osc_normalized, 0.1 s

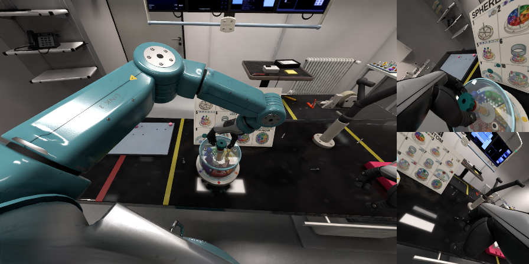R 394 -325 200, 0 1 -100, 100 0 0, 40, tips 15 19 125, 21 74 125, 4 75 125. L 443 76 165, -1 -1 -100, 1 -100 1, 45, tips 16 -17 124, 24 -76 125, 7 -77 126. Base. Head 23 45. Camera 103 32 563, 65 27 -71, 39 -92 0

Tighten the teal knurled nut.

[0.000, 0.000, 0.000, 0.000, 0.000, 0.000, 0.16, 0.000, 0.000, 0.000, 0.000, 0.000, 0.000, 0.000, 0.000, 0.000, 0.000, 0.000, 0.000, 0.000, 0.000, -0.011, 0.12, -0.001, -0.016, 0.000, 0.000, 0.015, 0.000, -0.003, 0.016, 0.000, 0.000, 0.000, 0.000, 0.000, 0.000]
